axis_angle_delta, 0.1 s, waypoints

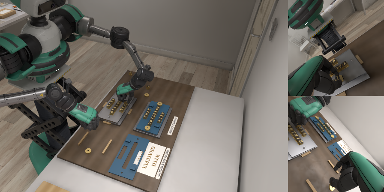R 433 -247 111, 0 0 -100, 94 33 0, 11, tips 15 29 124, 15 65 126, 6 44 74, -10 40 66, -21 40 60. L 473 19 59, 0 0 -100, 100 5 0, 3, tips 16 -33 124, 16 -58 125, 7 -45 63, -10 -43 56, -22 -42 51. Base. Camera 859 -797 832, -26 73 -63, 93 36 3

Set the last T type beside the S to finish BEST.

right position: 0.0 0.0 0.0; thumb: 0.0 0.1 0.0; index: 0.0 0.0 0.0; middle: 0.0 0.0 0.0; ring: 0.0 0.0 0.0; little: 0.0 0.0 0.0
left position: 0.0 0.0 -0.5; gripper: 0.1; thumb: 0.2 -1.2 -0.3; index: 0.2 1.2 -0.4; middle: 0.0 0.0 0.0; ring: 0.0 0.0 0.0; little: 0.0 0.0 0.0
base: 0.0 0.0 0.0
